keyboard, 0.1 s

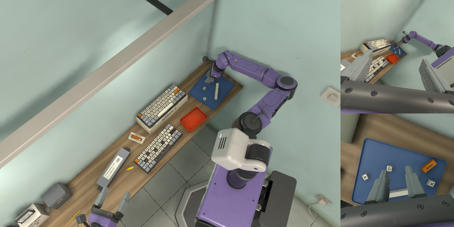R 192 1291 875, -34 94 6, 21 1 98, 34. L -227 991 166, 34 14 93, 88 -41 -26, 94. Base. Camera 1376, -2 89 45, 100 3 0

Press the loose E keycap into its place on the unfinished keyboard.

R> d5 f10 w7 e1
